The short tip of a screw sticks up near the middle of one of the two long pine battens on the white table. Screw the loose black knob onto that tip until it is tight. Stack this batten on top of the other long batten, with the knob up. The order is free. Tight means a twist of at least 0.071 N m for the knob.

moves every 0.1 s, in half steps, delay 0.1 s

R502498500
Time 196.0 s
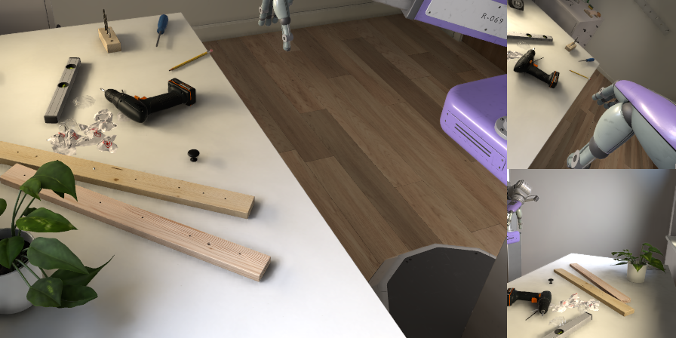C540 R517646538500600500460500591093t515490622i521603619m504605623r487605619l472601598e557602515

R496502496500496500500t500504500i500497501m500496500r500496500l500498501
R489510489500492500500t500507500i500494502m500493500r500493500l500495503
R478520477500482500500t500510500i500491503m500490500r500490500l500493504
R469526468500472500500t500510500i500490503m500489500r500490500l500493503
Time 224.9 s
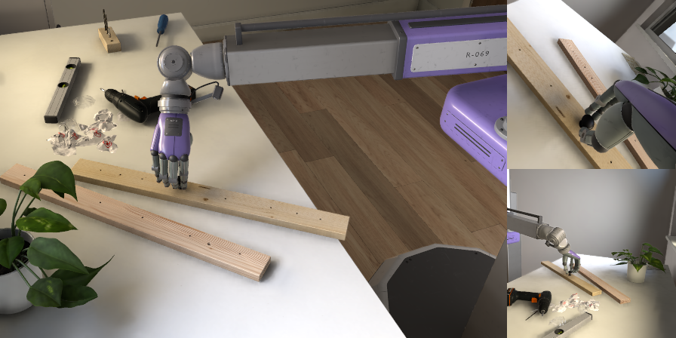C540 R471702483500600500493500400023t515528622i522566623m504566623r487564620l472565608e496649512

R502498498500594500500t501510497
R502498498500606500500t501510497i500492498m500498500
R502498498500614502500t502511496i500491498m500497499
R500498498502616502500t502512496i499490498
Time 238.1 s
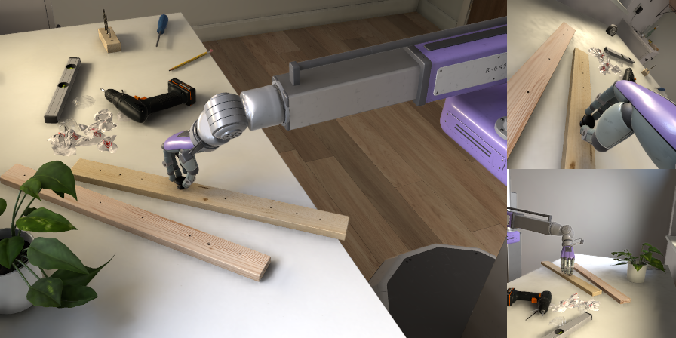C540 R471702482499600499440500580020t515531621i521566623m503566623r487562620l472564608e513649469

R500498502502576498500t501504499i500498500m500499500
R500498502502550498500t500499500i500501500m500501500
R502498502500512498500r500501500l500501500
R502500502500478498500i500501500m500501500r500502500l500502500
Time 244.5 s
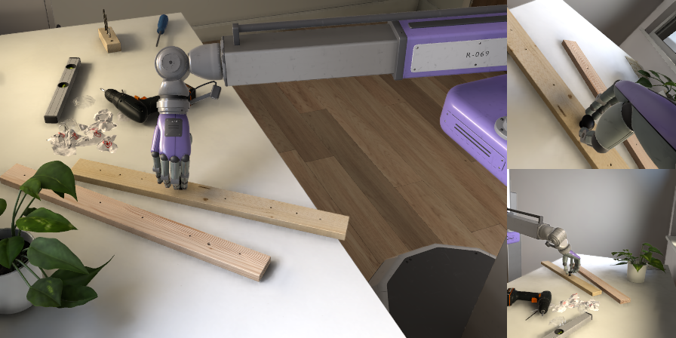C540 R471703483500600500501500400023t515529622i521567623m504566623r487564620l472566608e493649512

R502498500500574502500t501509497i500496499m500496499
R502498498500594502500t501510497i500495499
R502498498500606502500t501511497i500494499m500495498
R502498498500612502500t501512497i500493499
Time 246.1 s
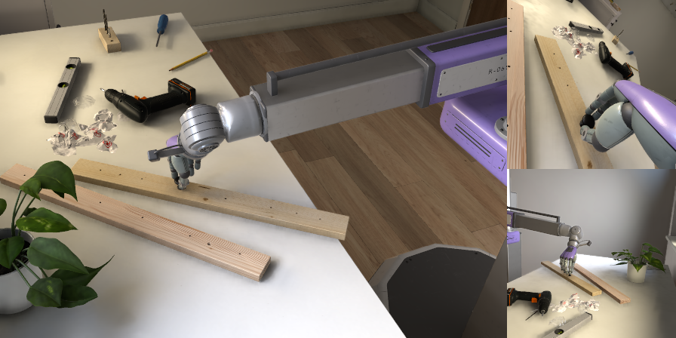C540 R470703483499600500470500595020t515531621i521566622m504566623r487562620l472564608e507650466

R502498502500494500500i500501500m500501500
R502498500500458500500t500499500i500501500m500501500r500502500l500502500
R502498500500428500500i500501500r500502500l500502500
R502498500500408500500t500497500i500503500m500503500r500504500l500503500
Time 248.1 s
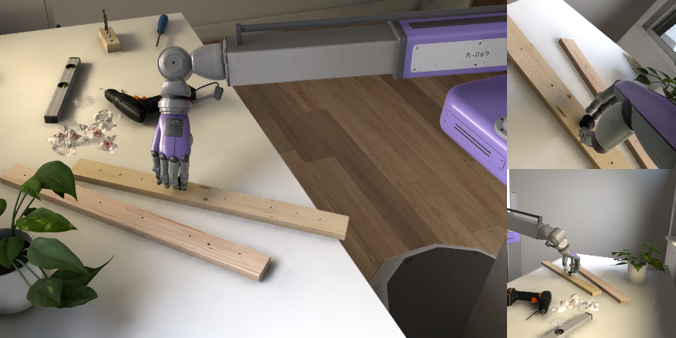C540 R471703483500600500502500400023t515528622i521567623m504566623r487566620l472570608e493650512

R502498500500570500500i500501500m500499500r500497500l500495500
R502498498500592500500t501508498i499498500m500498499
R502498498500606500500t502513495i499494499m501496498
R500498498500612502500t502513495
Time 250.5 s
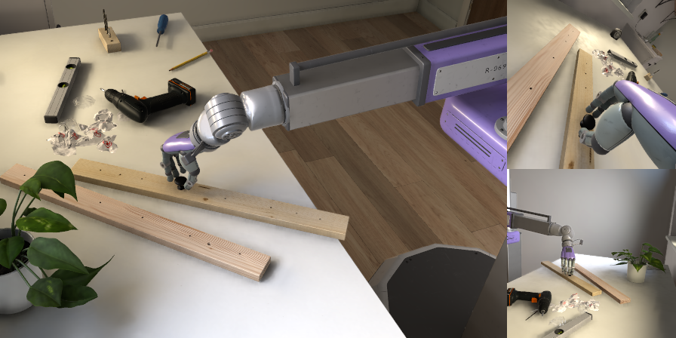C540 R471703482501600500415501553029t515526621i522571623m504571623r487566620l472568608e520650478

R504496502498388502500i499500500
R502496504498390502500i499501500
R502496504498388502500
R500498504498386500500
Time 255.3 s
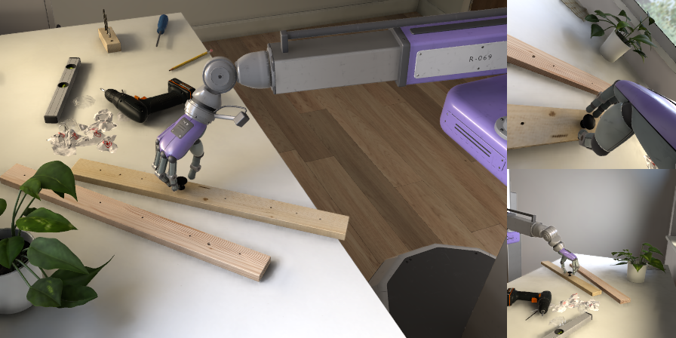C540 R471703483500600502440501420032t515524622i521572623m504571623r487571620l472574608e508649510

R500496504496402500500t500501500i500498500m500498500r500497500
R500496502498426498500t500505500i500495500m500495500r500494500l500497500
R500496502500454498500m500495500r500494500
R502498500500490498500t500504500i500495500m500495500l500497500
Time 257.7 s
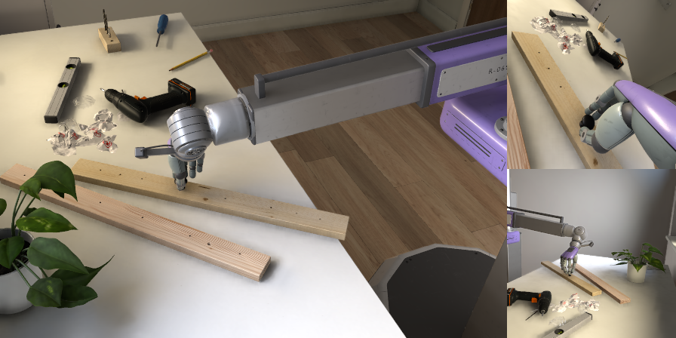C540 R470703483500600500482500598023t515529622i522567623m504567623r487560620l472562608e503650464

R502498500500418500500t500498500i500503500m500503500r500503500l500503500
R504498500500400500500t500496500i500504500m500504500r500504500l500504500
R504498500500390500500r500504500l500504500
R504498500498386502500r500506500l500506500
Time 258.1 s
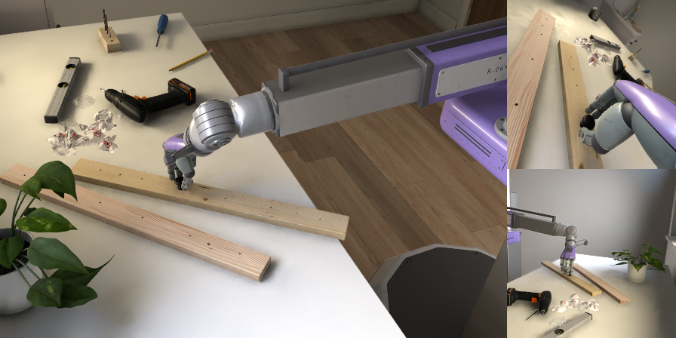C540 R471703482501600500427500568029t515526621i522570624m504570623r487564620l472566608e519650476

R504496502498386502500r500507500l500507500
R504496502498388502500l500505500
R502496502498388502500i499500500
R502496504498390502500
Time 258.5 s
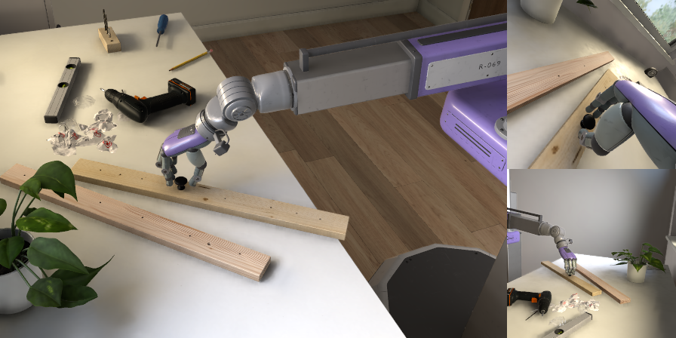C540 R471703482501600501400501492031t515525621i522571623m504571623r487571620l472574608e522649495

R502496504498388502500
R500496502498384502500
R500496502496384500500
R500496502496390500500
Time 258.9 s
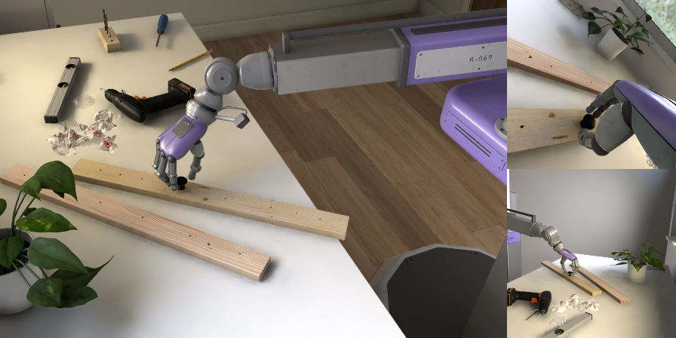C540 R472703483500600502438501422031t515525621i521571623m504571623r487572620l472574608e509650510

R500496504498400500500
R500496502498422498500
R500496502498446498500
R500498502498470498500
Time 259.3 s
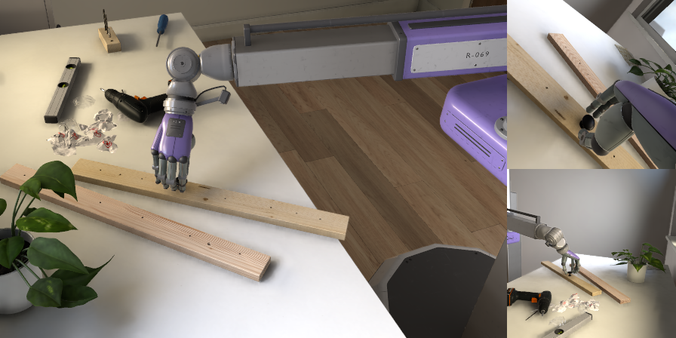C540 R471703483499600500498500400031t515525621i521571623m504571623r487572620l472574608e493650512

hold
R502498500
hold
hold
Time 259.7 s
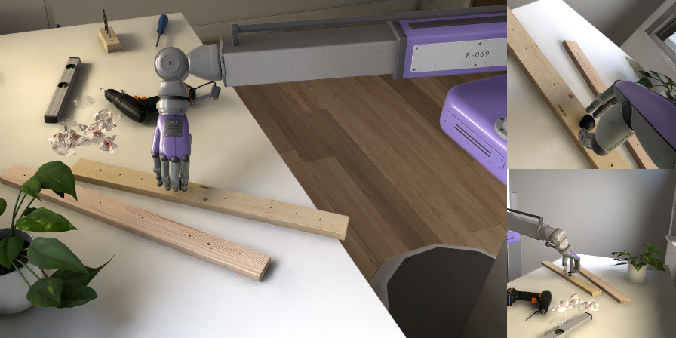C540 R471703483500600500506500400031t515525621i521571623m504571623r487572620l472574608e491650512

hold
R498500500500502500500t500502501i500493500m500497500r500496500l500499500
R494500499500504500500t500504501i500491499m500495500r500494500l500497500
R496500500500504500500t500504500i500491499m500495500r500494500l500496500
R500498500500506502500t500505500i500498500m500494500r500494500l500495500
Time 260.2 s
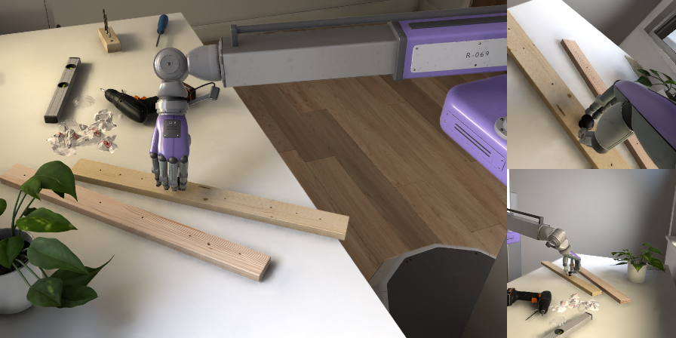C540 R471703483500600500504500400024t515527622i521565623m504566623r487566620l472571608e491650512

R502498502500518502500t499500500m500495500r500494500l500495500
R502498502500536500500m500494500r500494500l500495500
R502498502500562500500m500497500r500494500l500495500
R502498502500578500500t501510497i500494499m501499499r500497500l500493500
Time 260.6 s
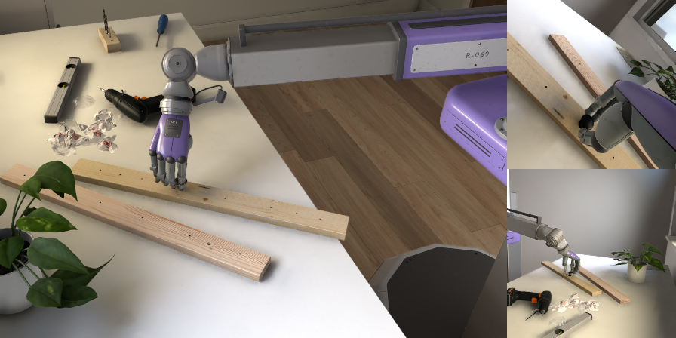C540 R471703483500600500478500403022t515526623i521565623m503562624r487559620l472564608e498650512

R502500502500570500500t501517495i500490498m501498498
R502500500500554502500t502521493i499488497m501495497
R502500500502544502500
R502500500502542502500t502518494i499488497m500494498
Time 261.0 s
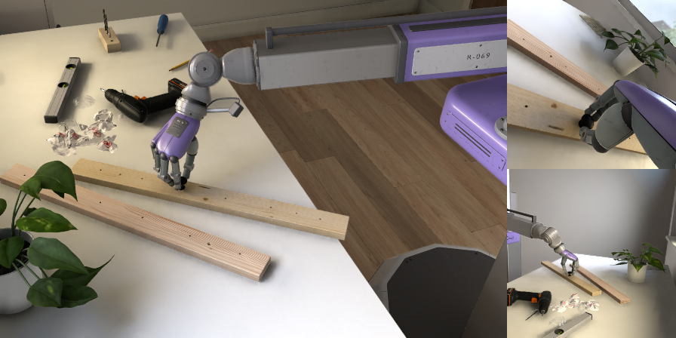C540 R471703483500600500438500421019t515529622i521565623m504563623r487557620l472559608e510650509

R500500500500542500500
R502500500500542500500
R502500500500542502500
R502500500500542502500
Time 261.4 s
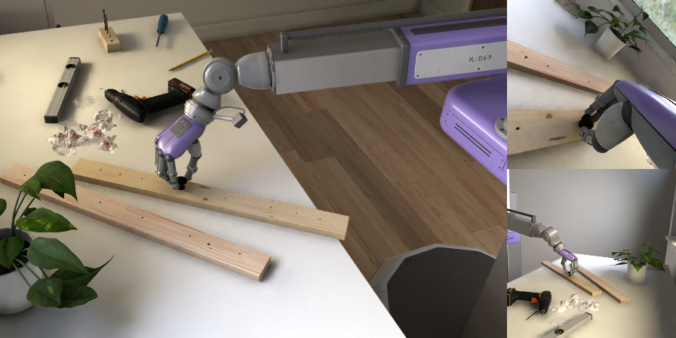C540 R471703483500600500417500444019t515529622i521565623m504562623r487557620l472559608e517650505

R502500500500542500500
R502500500500542500500
R502500498502542500500
R500500500502542500500
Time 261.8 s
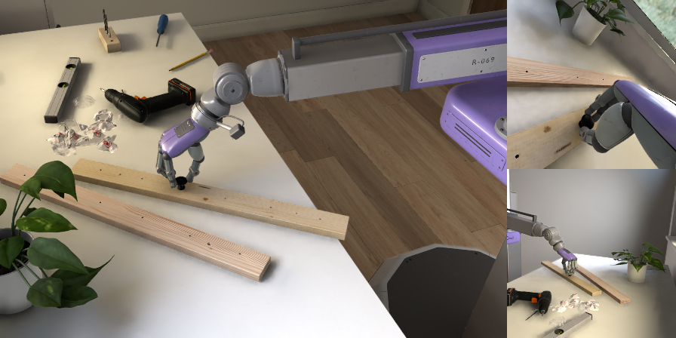C540 R471703483500600500405500469019t515529622i521565623m504562623r487557620l472559608e520650500

R500500500500542500500
R502500500500542500500t504518494
R502500500500542500500
R502500500500542500500
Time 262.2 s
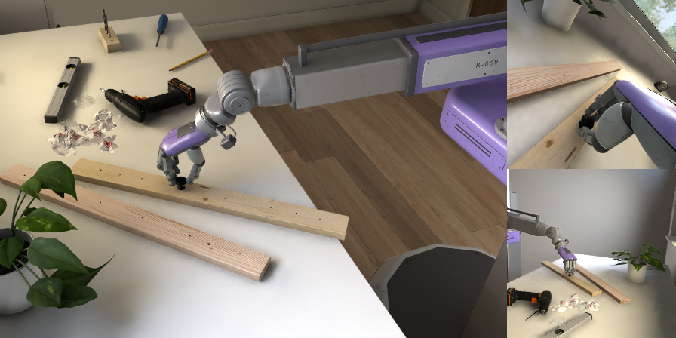C540 R471703483500600500400500503019t515529622i521565623m504562623r487557620l472559608e523650491

R502500500500544500500
R502500498502544500500
R502500498502542500500
R502500500500542500500
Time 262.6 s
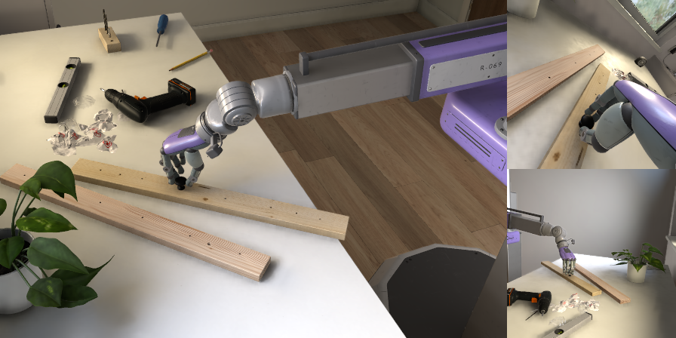C540 R471703483499600500406499534019t515529622i521565623m504562623r487557620l472559608e523650484

R502500500500542500500
R500500500500544498500
R500500500500544498500
R502500500500544498500
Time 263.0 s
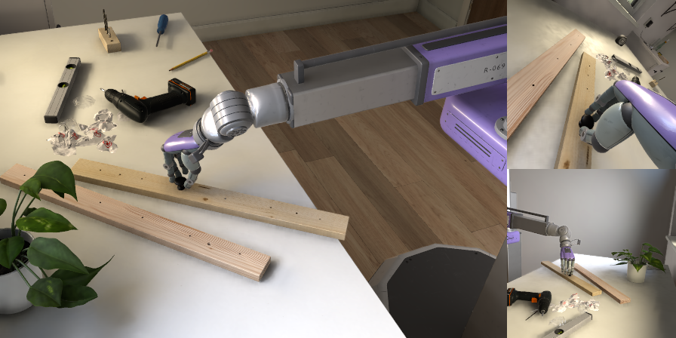C540 R471703483500600500421500561019t515529622i521565623m504562623r487557620l472559608e519650476

R502500500500542500500
R502500500500542500500
R500500498500544498500
R500500498500544498500
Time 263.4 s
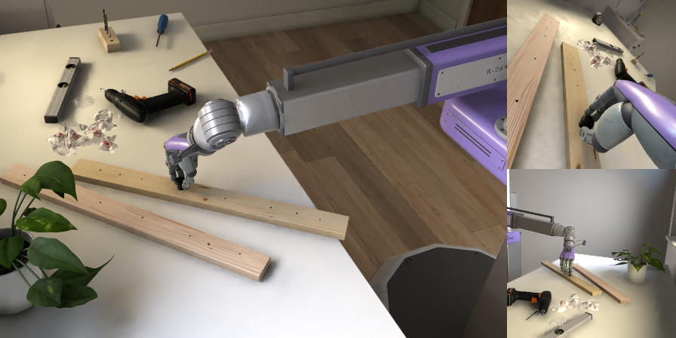C540 R471703483499600500441499580019t515529622i522565623m504562623r487557620l472559608e516650472

R502500500500542498500
R502500500500542498500
R502500500500544498500
R502498500500542498500t508518494m500492497
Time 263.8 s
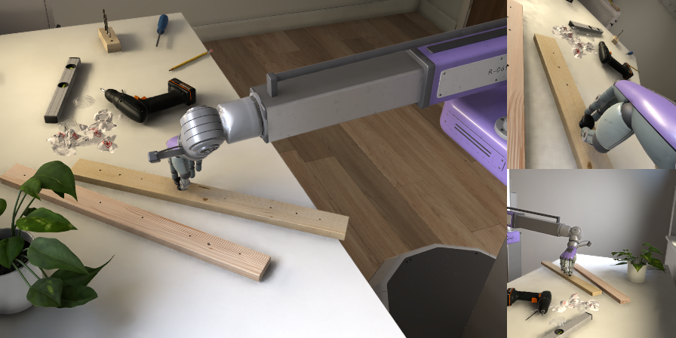C540 R470703483499600500472499596019t511530622i522564623m504564623r487557620l472559608e506650465

R502498502500484500500
Rt512518494
R504498502
hold
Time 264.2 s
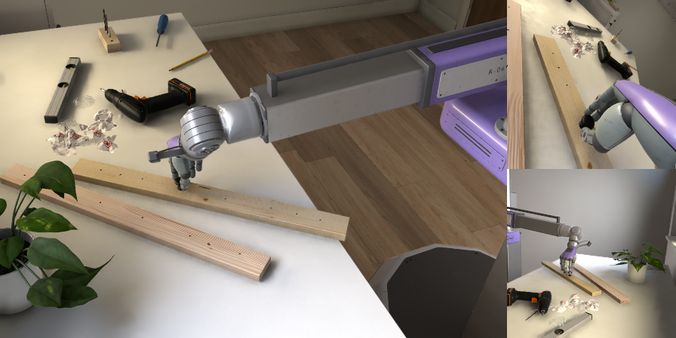C540 R471703483499600501465499594019t513529622i522564623m503563623r487557620l472559608e508650466

hold
R500498502500508500500
R500498502500516500500
R500498500500518500500
R502498500500516500500t511519493i498488497
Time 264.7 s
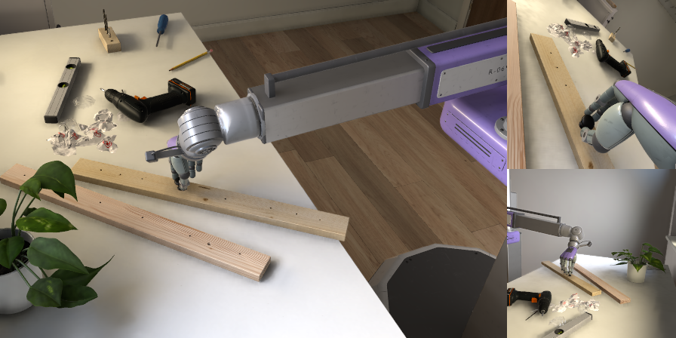C540 R471703483499600501471499596019t512529622i522564623m503563623r487557620l472559608e506650465

hold
hold
hold
Rt506509498i499494499m500496499
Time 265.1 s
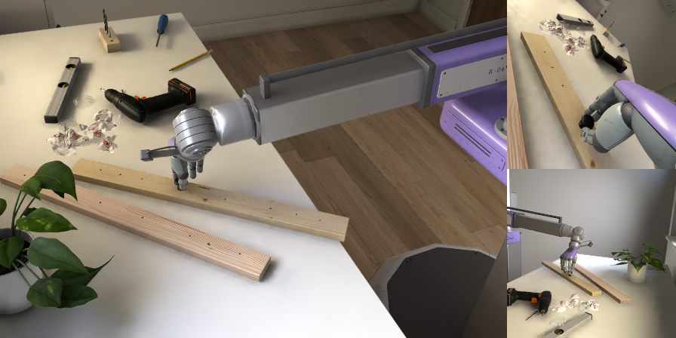C540 R471703483499600501476499597019t512530622i521564623m503563623r487557620l472559608e505650465

Rt500499500i501500500m500501500
R500498502498504500500i500501500r500501500l500501500
R500500502498502500500m500501500
R500500502500488500500t501500500i499501500m500501500r500502500l500502500
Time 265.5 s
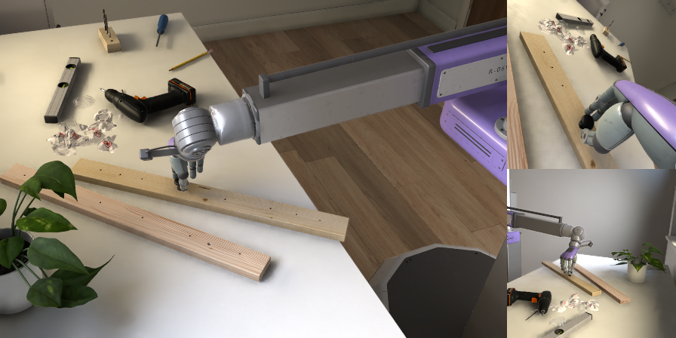C540 R471703483500600500477500597022t511528622i522566623m503564623r487558620l472560608e505650465

R502498500500468500500t501499500i500501500m500501500r500502500l500502500
R502498500500442500500t502495500i500505500m500506500r500505500l500505500
R502498502500420500500t503492500i500507500m500509500r500511500l500510500
R502498502500408502500t502491500i500510500m501511500r500516500l500514500
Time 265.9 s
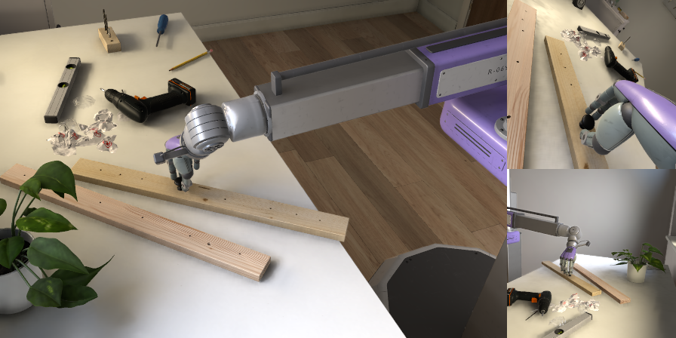C540 R470703483500600500442500581032t513523622i521571623m503570623r487564620l472566608e514650470

R502498502500402502500t501491500i500510500m501510500r501512500l500516499
R502498500500398502500t501491500i500510500m501510500r501512500l500515497
R502498502500400502500t501490500i500510499m500510499r500513499l500512497
R502498502500400500500t501490500i500510499m500510499r500513499l500509497
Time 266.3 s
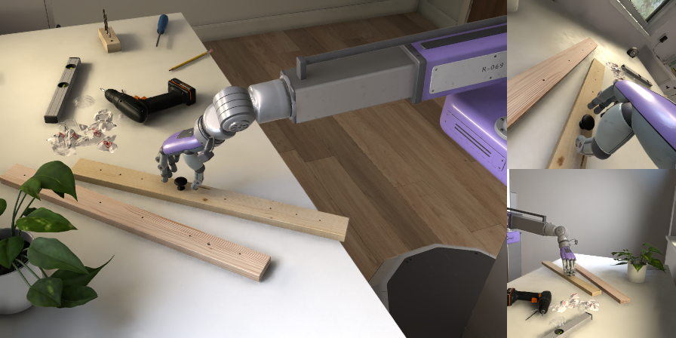C540 R471704483500600501403500522057t515512622i521584623m504584623r488582620l472585606e523650486

R502498502500398500500t500493500l500506498
R502496502498400500500r500504500
R502496502498400500500
R500498502498402500500
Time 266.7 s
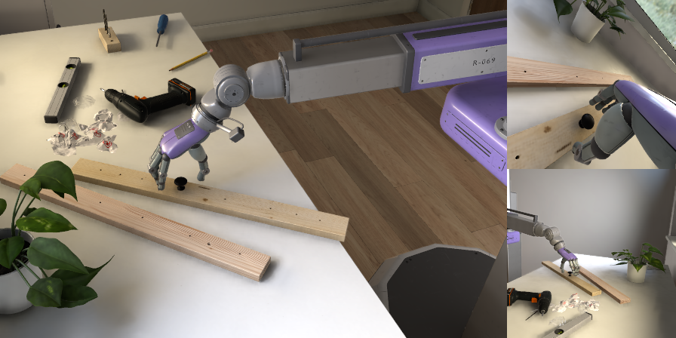C540 R471703483500600502413501451070t515505622i521590622m504590622r488591619l472591604e518650502

R500498500496410500500
R500496500496430500500
R502496500498452502500
R514498498503472506500
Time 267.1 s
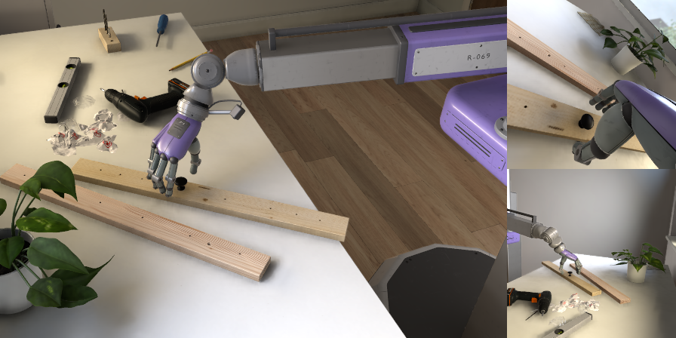C540 R471703483498600501449500414070t515505622i521590622m504590622r488591619l472591604e508650510

R529500491507482513500
R538502488508486521500
R537502490509484527500
R539502490511482529500
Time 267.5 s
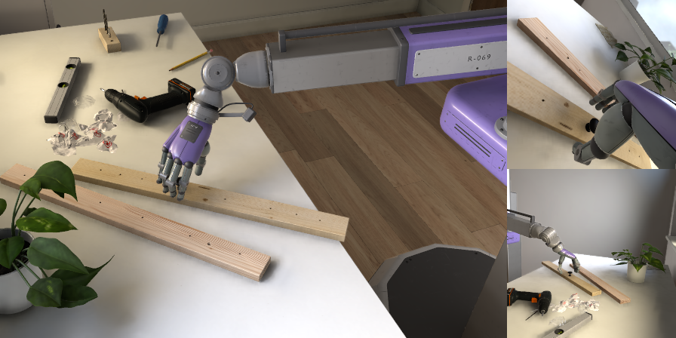C540 R476704481487599505458499409070t515505622i521590622m504590622r488591619l472591604e514650508

R539504490511482527500
R537504490509486523500
R531502491508488519500
R521500494505492513500
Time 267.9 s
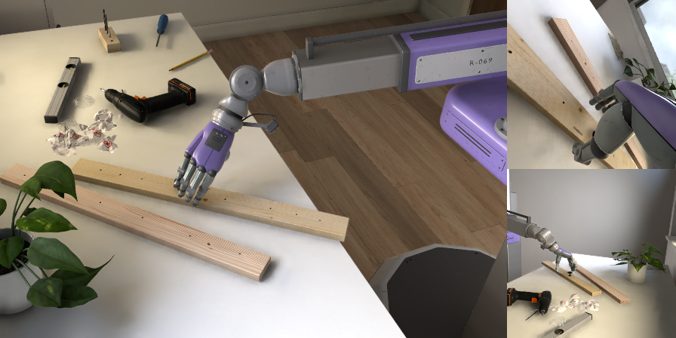C540 R483705479466593510471499404070t515505622i521590622m504590622r488591619l472591604e530653505

R508500499502498504500
hold
hold
R502508500t500501500i500498500m500499500r500499500l500499500
R502518500500498498500t500502500i500494501m500498501r500498500
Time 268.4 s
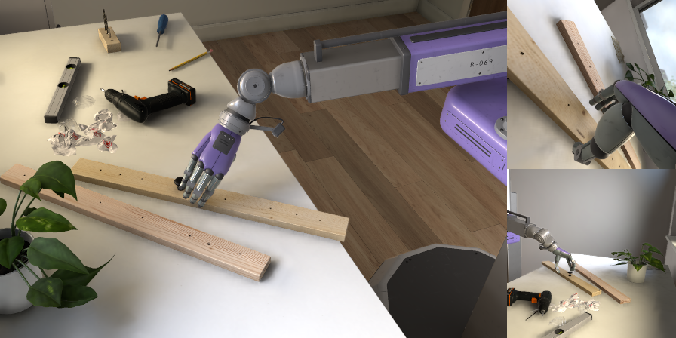C540 R484705479464593510472500404070t515505622i521590622m504590622r488591619l472591604e532654504

R502522500t500505500i500491501m500494501r500495500l500496501
R500520500t500508500i500490500m500492500r500492500l500495502
R502512500t500510500i500490500m500490500r500490500
Rt500509500i500504500m500495500r500489500l500495502
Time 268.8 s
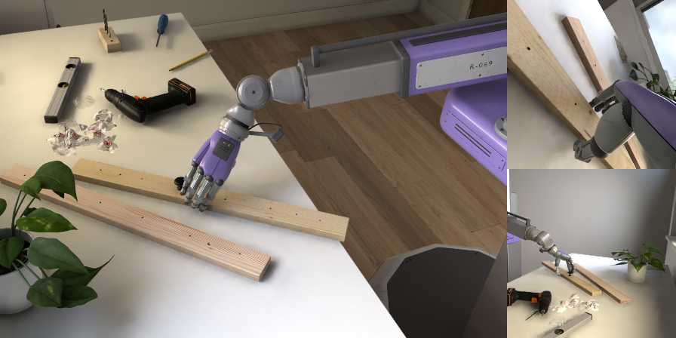C540 R484710478465593510473500404055t515511622i521580623m504583623r488584619l472586605e531657504

Rt500507500m500495500r500495500l500493502
Rt501509498i499490499m500496499r500497500l500493502
Rt503526493i499479497m500490497
Rt504539486i499473495m500485496
